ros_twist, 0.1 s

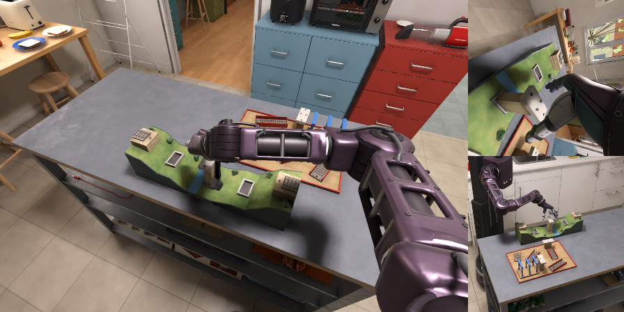R 530 -37 143, 40 -31 -86, 59 81 -1, 81, tips 12 -11 103, 20 88 105, 5 90 105, -8 34 55, -18 33 50. Base. Head -12 49. Camera 127 -18 603, 64 -14 -76, -21 -98 0

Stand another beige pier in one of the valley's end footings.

twist: {linear: {x: 0.052, y: -0.122, z: 0.047}, angular: {x: 0.28, y: 0.28, z: -0.57}}
gripper: {position: 0.081}
thumb: {thumb_x: 0.000, thumb_y: 0.000, thumb_z: 0.000}
index: {index_x: 0.000, index_y: 0.000, index_z: 0.000}
middle: {middle_x: 0.000, middle_y: 0.000, middle_z: 0.000}
ring: {ring_x: 0.000, ring_y: 0.000, ring_z: 0.000}
little: {little_x: 0.000, little_y: 0.000, little_z: 0.000}
cmd_vel: {linear: {x: 0.000, y: 0.000}, angular: {z: 0.00}}
head: {pan: 0.00, tilt: 0.00}
